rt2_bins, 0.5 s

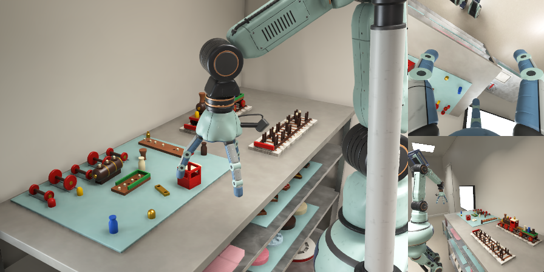R 257 231 241, 0 0 -100, 0 100 0, 142, tips 0 -82 147, 71 41 147, -71 41 147. Base. Camera -155 965 683, 48 -79 -39, -85 -53 1

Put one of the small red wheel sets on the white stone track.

0 143 119 141 125 128 104 49 128 141 128 114 120 128 142 120 128 128 128 128
